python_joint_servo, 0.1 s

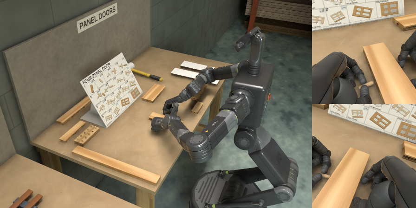R joints 66 10 -79 110 27 -86 100, 419 129 16, 0 41 -91, 100 -2 0, 17, tips 16 24 125, 15 69 125, 7 44 74, -10 40 66, -22 39 59. L joints 67 78 -84 125 53 -31 73, 424 221 -1, 2 -54 -84, -100 -2 -1, 0, tips 17 -36 107, 19 -53 108, 7 -44 64, -10 -42 58, -22 -41 52. Torso joints 270. Base. Camera -135 1474 1100, 35 -74 -57, -90 -44 1
right.servo_j([1.148, 0.172, -1.371, 1.925, 0.468, -1.493, 1.745])
right.gripper.move(0.017)
right.move_thumb(0.016, 0.024, 0.125)
right.move_index(0.015, 0.069, 0.125)
right.move_middle(0.007, 0.044, 0.074)
right.move_ring(-0.010, 0.040, 0.066)
right.move_little(-0.022, 0.039, 0.059)
left.servo_j([1.167, 1.364, -1.472, 2.173, 0.933, -0.536, 1.282])
left.gripper.move(0.000)
left.move_thumb(0.017, -0.036, 0.107)
left.move_index(0.019, -0.053, 0.108)
left.move_middle(0.007, -0.044, 0.064)
left.move_ring(-0.010, -0.042, 0.058)
left.move_little(-0.022, -0.041, 0.052)
torso.move(0.270)
base.move(0.000, 0.000, 0.000)

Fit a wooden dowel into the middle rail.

right.servo_j([1.147, 0.178, -1.369, 1.929, 0.470, -1.492, 1.743])
right.move_little(-0.021, 0.039, 0.059)
left.servo_j([1.169, 1.355, -1.475, 2.168, 0.949, -0.532, 1.258])
left.move_thumb(0.019, -0.040, 0.105)
left.move_index(0.020, -0.049, 0.106)
left.move_middle(0.007, -0.044, 0.065)
left.move_ring(-0.010, -0.042, 0.057)
